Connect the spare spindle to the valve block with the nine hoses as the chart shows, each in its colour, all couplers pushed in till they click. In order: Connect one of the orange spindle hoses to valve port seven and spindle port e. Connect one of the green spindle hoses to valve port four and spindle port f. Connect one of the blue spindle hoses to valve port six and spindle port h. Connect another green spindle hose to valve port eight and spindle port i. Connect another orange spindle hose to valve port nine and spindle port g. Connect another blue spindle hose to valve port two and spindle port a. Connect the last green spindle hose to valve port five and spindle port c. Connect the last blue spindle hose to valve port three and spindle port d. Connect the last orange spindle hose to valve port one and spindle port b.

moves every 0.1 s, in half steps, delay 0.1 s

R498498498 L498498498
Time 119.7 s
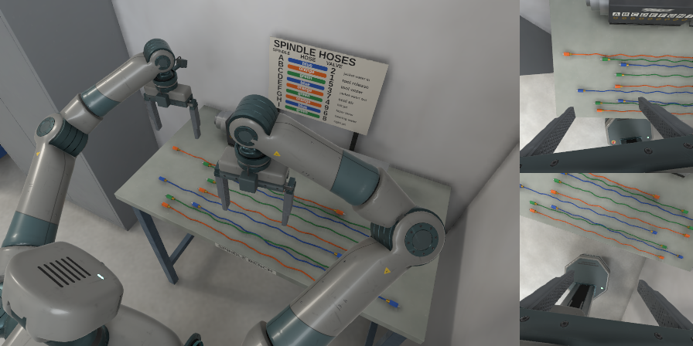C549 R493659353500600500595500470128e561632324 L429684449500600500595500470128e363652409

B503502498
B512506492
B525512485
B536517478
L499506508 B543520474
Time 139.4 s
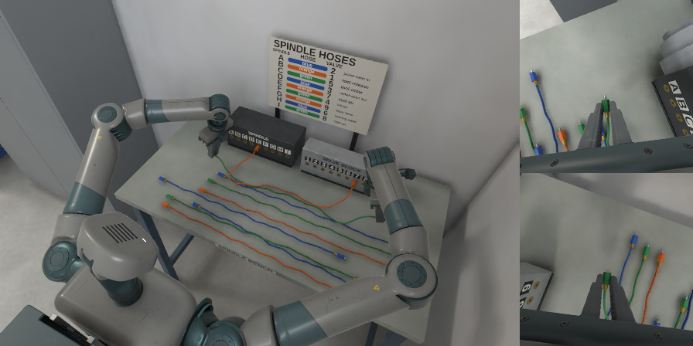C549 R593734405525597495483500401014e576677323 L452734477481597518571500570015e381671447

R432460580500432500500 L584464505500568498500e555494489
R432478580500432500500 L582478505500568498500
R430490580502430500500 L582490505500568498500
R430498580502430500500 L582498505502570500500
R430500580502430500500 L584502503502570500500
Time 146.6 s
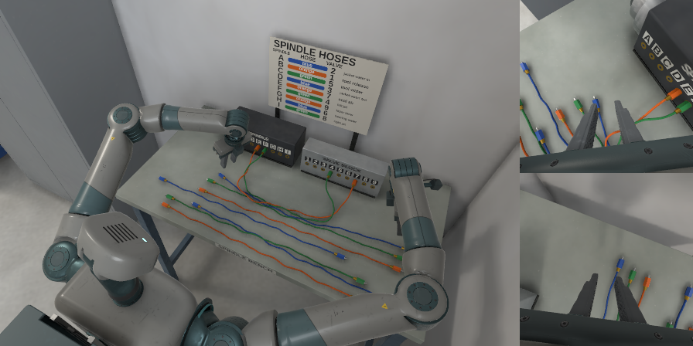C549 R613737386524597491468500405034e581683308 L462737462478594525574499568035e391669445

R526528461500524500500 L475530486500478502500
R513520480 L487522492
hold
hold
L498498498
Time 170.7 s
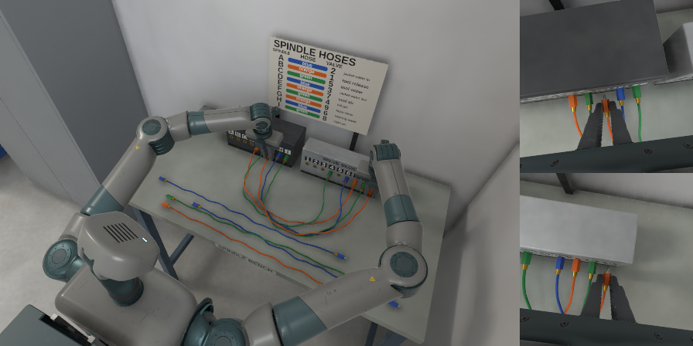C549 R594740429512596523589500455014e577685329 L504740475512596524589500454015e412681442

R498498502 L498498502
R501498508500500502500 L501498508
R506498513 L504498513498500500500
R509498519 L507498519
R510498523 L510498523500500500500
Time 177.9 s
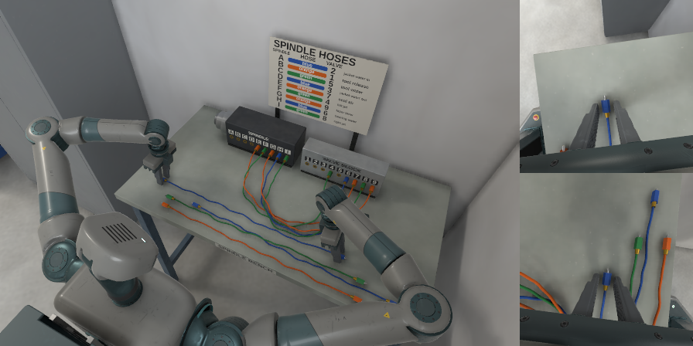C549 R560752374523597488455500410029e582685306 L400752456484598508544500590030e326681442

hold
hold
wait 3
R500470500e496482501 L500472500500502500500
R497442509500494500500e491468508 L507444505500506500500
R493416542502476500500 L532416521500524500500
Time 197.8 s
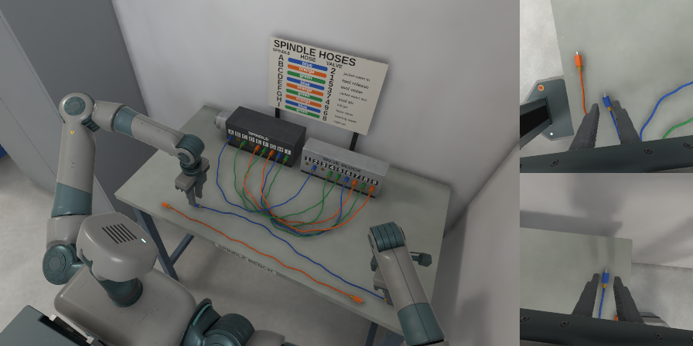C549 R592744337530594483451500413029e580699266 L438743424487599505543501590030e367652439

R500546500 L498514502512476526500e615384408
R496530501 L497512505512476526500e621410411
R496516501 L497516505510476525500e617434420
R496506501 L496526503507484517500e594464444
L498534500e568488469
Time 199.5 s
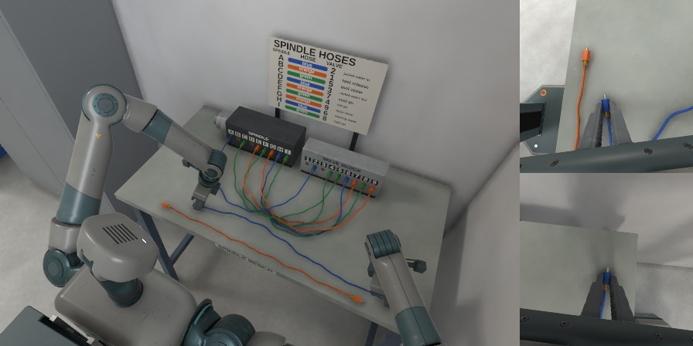C549 R592751337529594483451500413014e580701265 L438752425467594509526500596014e395633419

R494444511500494498500 L501444506500506500500
R482420550500480498500 L515420528500522498500
R464414593500462500500 L531416552500542500500
R452420631500448500500e506404600 L546424574500558500500
R447432648500440500500e500404609 L552434585500566500500
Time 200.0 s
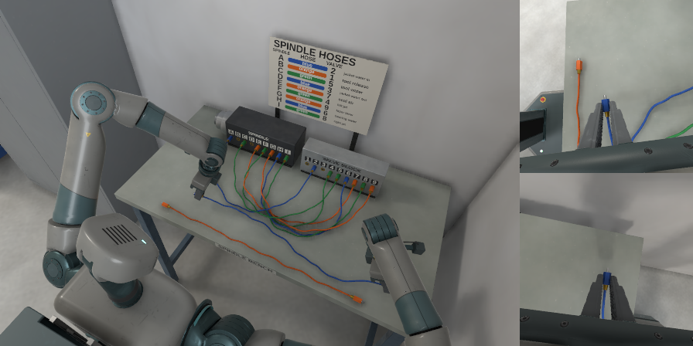C549 R588737350532594488467500406014e581690276 L442738432470594515545500589014e390631418

R444446653500438500500e494414610 L555448586502568500500
R442458653502436500500e490430611 L556456584502570500500
R440470654502436500500e485440610 L556472584502570500500
R442482655502436502500 L558482584502570500500
R440492656502436502500 L558494584502570498500e503538534
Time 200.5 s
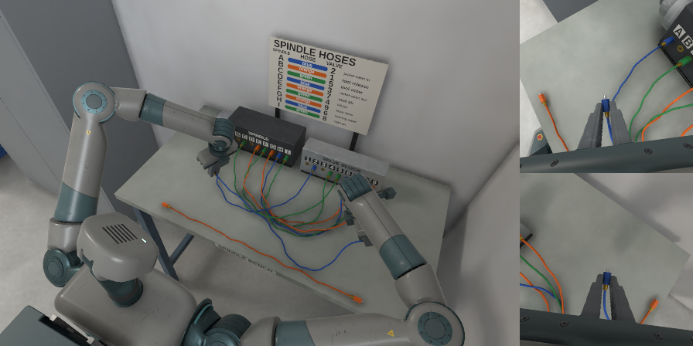C549 R577729382534594503512499401014e579674300 L455729450480594527583501556014e389636423

R441498658502436502500 L560498583502570498500
R440504656502436500500 L558502584502570498500
R440504656502436500500e473488610 L560504581502570498500
R440508656502436500500e469494610 L558508582502570500500
R438508656504436499500e467500609 L560508579502570500500
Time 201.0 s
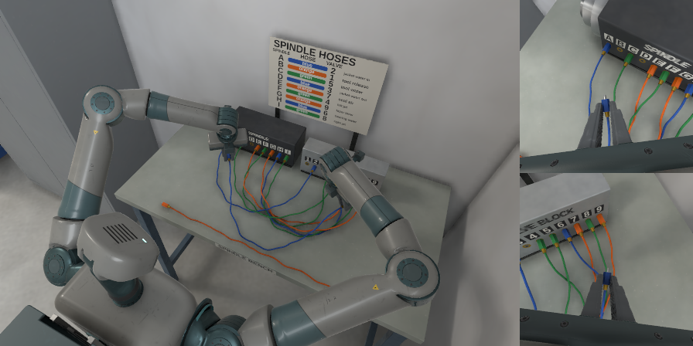C549 R565730416528594517555499417014e573669324 L468730468497594533600500508014e389645432

R438512654504436499500e463510609 L560512579502570498500
R439514650504436499500 L559514578502568498500
R445518637502442500500 L552520571502562498500
R454526615502452500500 L544526558502552498500
R469536574502468500500 L528536536502534498500e512548524
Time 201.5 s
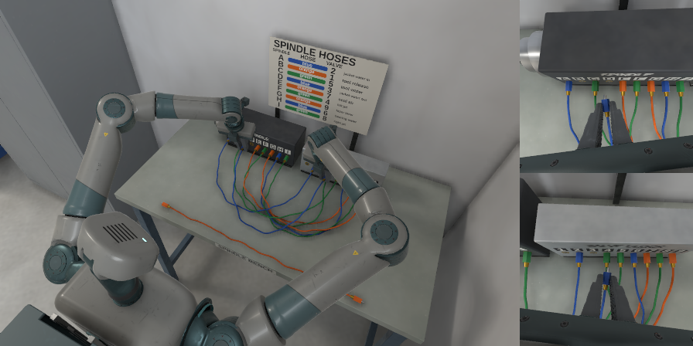C549 R553734446518594528586499448014e565672346 L481734484513594531592500461014e390658440

R485544535 L513542516e507532515
R497534509 L503532504
L499518496502502500500
hold
hold
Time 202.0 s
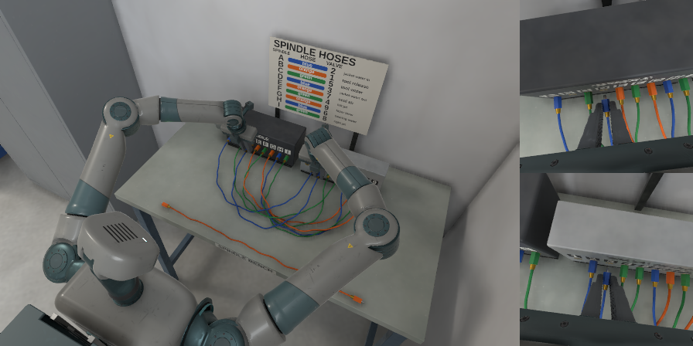C549 R551740451516594530589500455014e565676349 L483740486516594531589500454014e391662442

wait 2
R501498504 L501496504
R504498510 L504496512
R507498517500500502500 L507498519
R509498521 L510498523
R512498524 L510498523
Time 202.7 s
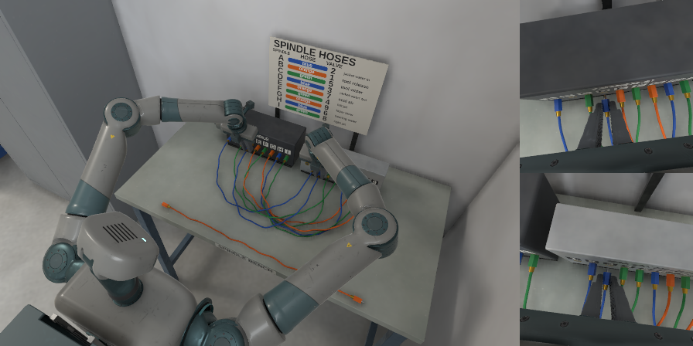C549 R552740453515594530589500454014e564677351 L484740488516594530589500454014e393663442

R510498525 L512498522
R510498525 L512498524
R510498523504500497500 L512498522
R504498510 L504498510
R498498502 L500500500
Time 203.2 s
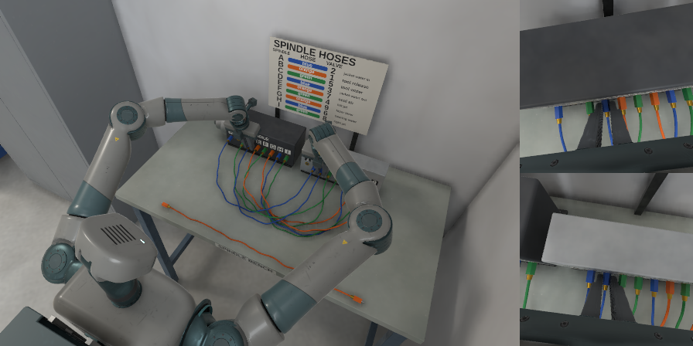C549 R554740455515595528589500454014e562678354 L485740490514595529589500454014e396666442

R498498500
hold
R498498500
hold
hold
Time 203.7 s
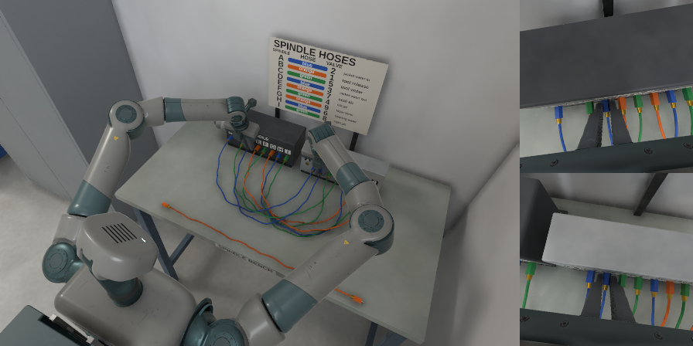C549 R554740455515594530589500454014e563677353 L485740490515594530589500454014e394665442

R498498498500500500500 L498498498500500500500
hold
hold
hold
R498498498500500500514 L498498498500500500515
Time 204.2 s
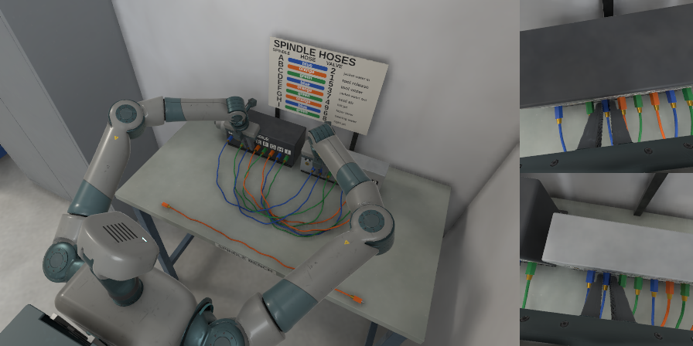C549 R554740455515594530589500454014e563677352 L485740490515594530589500455014e394665442

R498498498500500500505 L498498498500500500505
hold
hold
R498496498 L498496498
R498474498502500500500 L498476498502500498500
R497448494502502500500 L495450495502498498500
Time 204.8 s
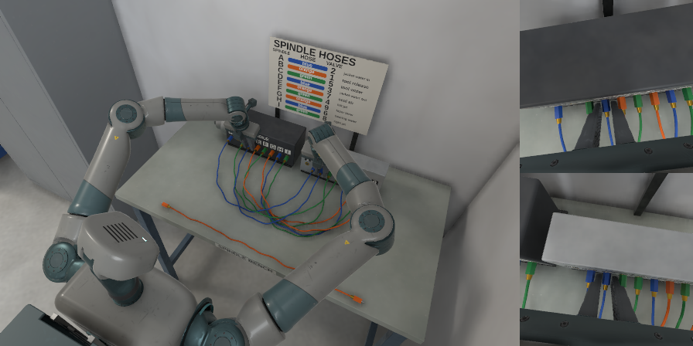C549 R554740455515594529589500454019e563677352 L485740490515594530589500454019e394665442

R503434455502518500500 L467436473500482498500
R510442401498538500500 L432442442496462501500e462442478
R521460353498556502500 L401458417494444503500e445430472
R523474330496564503500 L389472405492436503500e442430469
R524484324496568503500 L385484401490432502500e441438471
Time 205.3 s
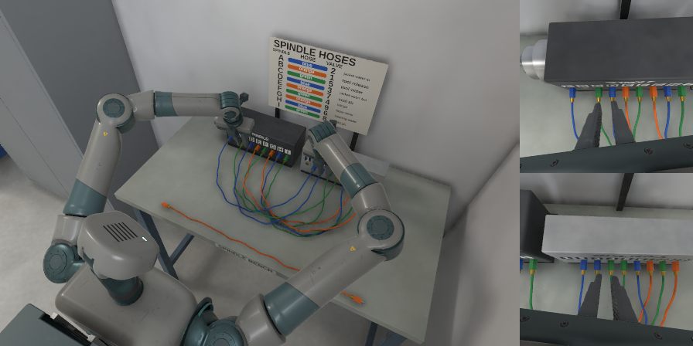C549 R556729439521594526577501436019e568670338 L474729481509594532597500475019e385652437

R522492324494570503515 L382494400490432502515e440446469
R522498324495570505500 L380500400490432500500e438452470
R519502321497570505500 L380502398490432500500e438456470
R519506321497570505500 L382506398490430500500e437462472
R519512321497570505500 L384512397490430500500e437466472
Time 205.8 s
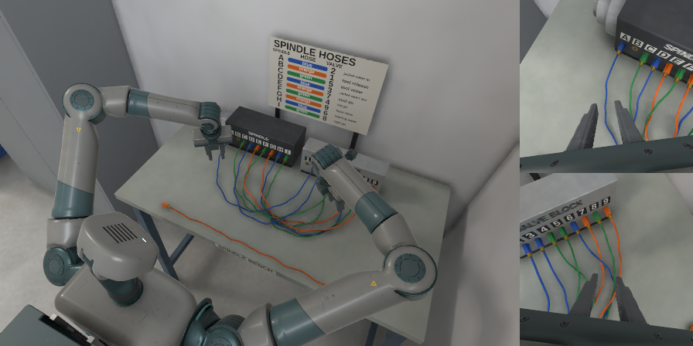C549 R560728402528595512536501407034e576670313 L449728461495596527597499524034e370640430

R520520323495570505500 L386520397489430498500
R518526323497570505500e522544383 L386526397489432498500e423496490
R516530323497570505500e517554380 L386530397491432497500e418508497
R514534325497570505500e512566376 L386536399491434497500e420508493
R514534340497564505500e508574385 L398536407493438495500
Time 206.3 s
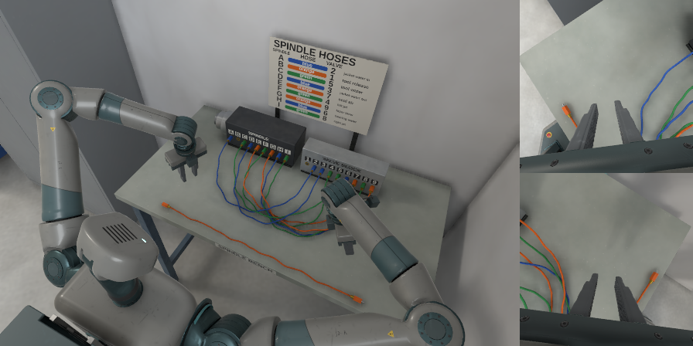C549 R564733365528596498486502401034e580680287 L426733439486598516573499568034e353638426

R511534358499556504500 L412534417493444495500
R509532393498542502500 L433532438495458497500
R505534428498528500500 L452534457496472499500
R502526461498516500500 L474526478498484500500
L486516490
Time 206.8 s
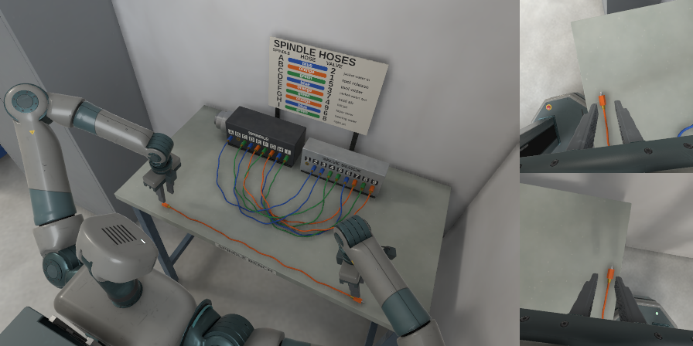C549 R567741340523597489455501411034e580694270 L410740425485598509547499588034e343638424

hold
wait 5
L498500500
hold
hold
R500518500498500500496 L496520503500502498496
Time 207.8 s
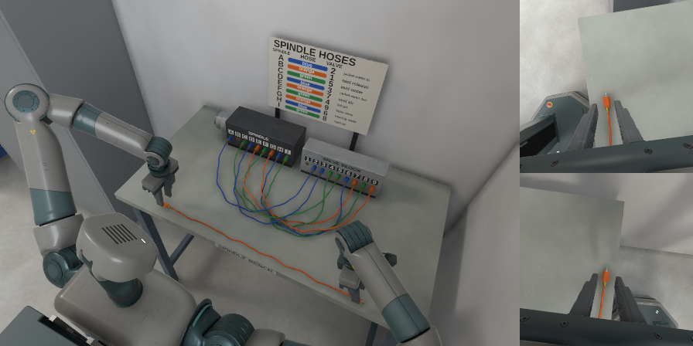C549 R567742339523597488453500412034e580694269 L409742425484598508545500589034e344638424

R502538500 L497542505500504498500
R502550500 L497554505
R500546500 L496550501
R498532498502498500500 L498532498
R498518498 L497518496500500500500
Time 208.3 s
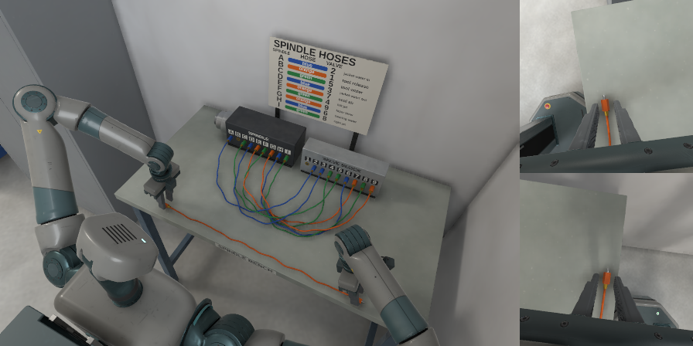C549 R567749339522597487453499412030e580696269 L409749425485599508547500588030e345642428

R498506498 L498508498
hold
L498500500
R498498498500500500470 L498498500500500500470
hold
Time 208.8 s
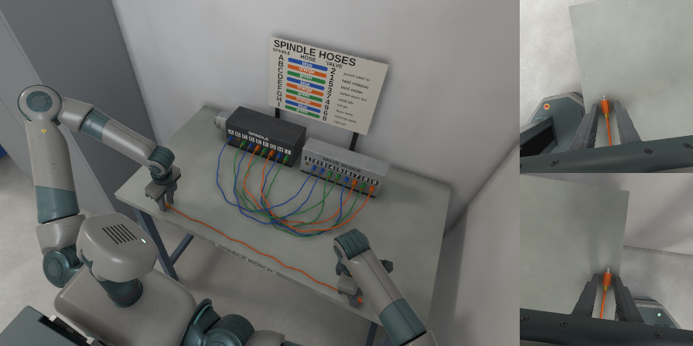C549 R567752339523597488454500411028e580698268 L409752425485599508547500588028e347643429

hold
hold
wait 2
R496470503 L498472500
R494444513500496498500 L503446506500504500500
R484420551500480498500e503432556 L523422529500520498500
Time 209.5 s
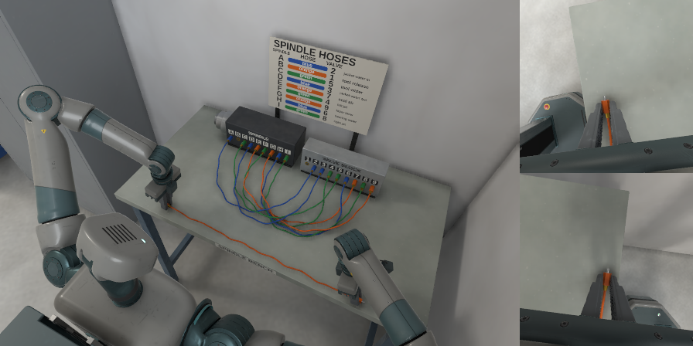C549 R567750339522597488454500411014e580696269 L409750425485598508547500588015e345642428

R473416594500464500500e501404591 L543418554500536500500
R465424631500450500500 L561426577500550500500
R462434650500444500500 L569436590500556500500e536504512
R461446656502440500500 L574448591502558500500
R457456659502438500500 L576456591502560498500
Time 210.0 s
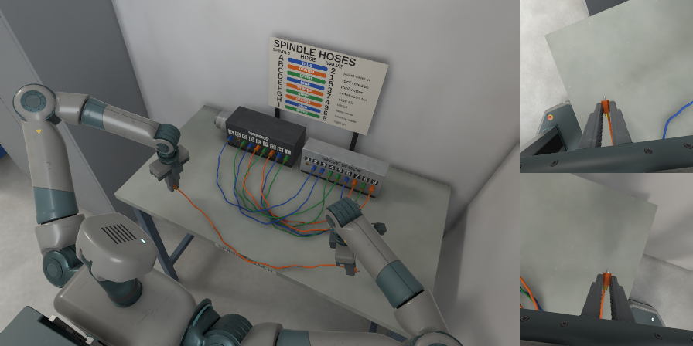C549 R562734362525597494481499402014e579676292 L420735439487599511571501571015e349641428

R455470661502438502500e474444630 L578470593502560498500
R456482663502436502500e470456628 L578482595502562498500
R456492665502436502500e468468627 L578494595502562500500
R454498666502436500500e466482625 L578500595504562499500
R454502666504436499500e464494625 L580502592504562497500
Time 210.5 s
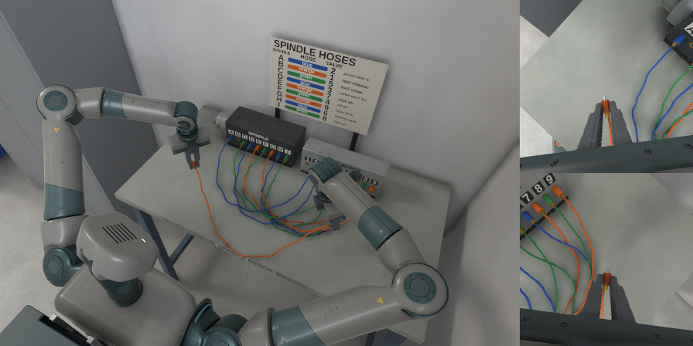C549 R553729397524597505527499404014e573667319 L437730459494599515594501533015e360648435

R454504666504436499500e459502624 L580504594504562497500
R454508666504436501500e457510620 L580506594502562498500
R454510664502436502500 L582510594502562498500
R456514663502436500500 L582514592502562498500
R455516659504438499500 L580516590504562497500e581560525
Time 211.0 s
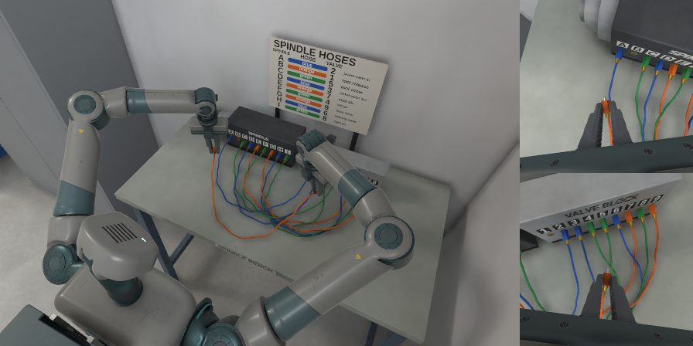C549 R544731432518597515567499426014e564668345 L455731479502599516599500488015e374659442

R459520645504444499500 L570522580504556499500e578556520
R467526619504454499500 L558526568504546499500e569552515
R480536576504470499500 L537536543504530499500e547548515
R490544536 L517544519e524538512
R497534509 L505534503e510524509
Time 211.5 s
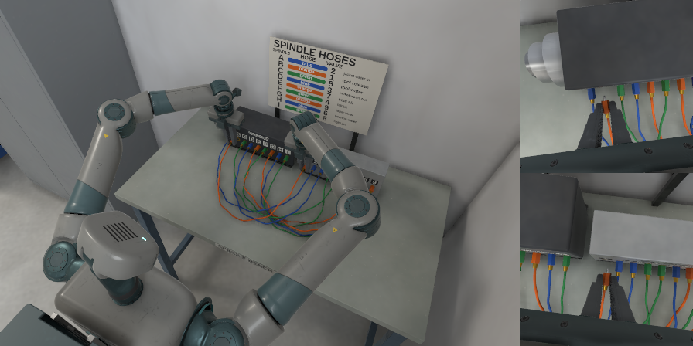C549 R537737458512597521588500453014e555675362 L468737493507599515589500455015e386669446

hold
R502504498500500500500
R502500498
hold
hold
